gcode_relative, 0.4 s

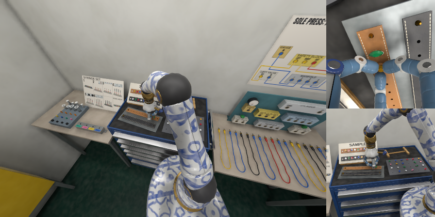R 510 141 991, 0 0 -100, -25 97 0, 8, tips 0 -12 132, 11 6 132, -11 6 132. Base. Camera 18 138 1605, 66 -11 -74, -17 -99 0

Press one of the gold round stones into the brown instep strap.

G91 G1 X0.0 Y0.1 Z-8.3 A0.0 B0.0 C0.0 S0.0
